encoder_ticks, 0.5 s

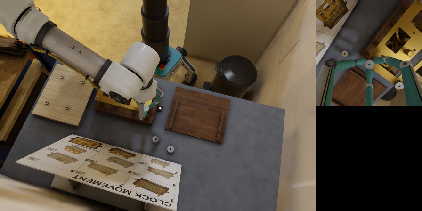R joints 49 93 -72 103 -94 66 71, 348 -499 88, 0 0 -100, -50 86 0, 18, tips 0 -15 199, 14 8 199, -13 8 199. Torso joints 517. Base. Camera 573 -717 872, -23 30 -93, 79 61 0
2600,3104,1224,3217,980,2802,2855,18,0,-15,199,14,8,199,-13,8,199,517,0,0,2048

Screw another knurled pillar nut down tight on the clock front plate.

2578,3107,1243,3219,982,2797,3639,3,0,-7,197,3,3,195,-3,0,195,517,0,0,2048
